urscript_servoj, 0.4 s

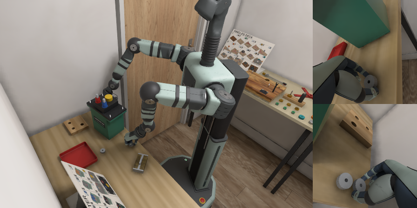R joints 103 22 4 81 -8 12 -26, 584 -309 15, 0 0 -100, 100 6 0, 15, tips 13 20 105, 13 59 105, 5 37 62, -8 34 56. L joints 105 -10 26 110 23 41 2, 432 25 15, 0 -1 -100, -96 28 0, 16, tips 13 -18 104, 13 -58 105, 5 -36 62, -9 -34 56. Torso joints 829. Base. Camera 522 793 974, -21 -73 -65, -97 23 6
servoj([1.7910, 0.3900, 0.0652, 1.4082, -0.1339, 0.2168, -0.4587]) # right
rq_move(208) # right
set_thumb([0.013, 0.020, 0.105]) # right
set_index([0.013, 0.059, 0.105]) # right
set_middle([0.005, 0.037, 0.062]) # right
set_ring([-0.008, 0.034, 0.056]) # right
servoj([1.8316, -0.1712, 0.4519, 1.9249, 0.4087, 0.7224, 0.0386]) # left
rq_move(203) # left
set_thumb([0.013, -0.018, 0.104]) # left
set_index([0.013, -0.058, 0.105]) # left
set_middle([0.005, -0.036, 0.062]) # left
set_ring([-0.009, -0.034, 0.056]) # left
set_torso([0.829])
set_base([0.000, 0.000, 0.0000])

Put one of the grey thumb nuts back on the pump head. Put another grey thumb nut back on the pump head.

rq_move(222) # right
set_thumb([0.013, 0.025, 0.103]) # right
set_index([0.013, 0.053, 0.104]) # right
set_middle([0.006, 0.037, 0.062]) # right
set_ring([-0.008, 0.034, 0.054]) # right
rq_move(221) # left
set_thumb([0.013, -0.022, 0.104]) # left
set_index([0.013, -0.055, 0.105]) # left
set_ring([-0.009, -0.035, 0.055]) # left
set_base([0.000, 0.000, -0.0003])
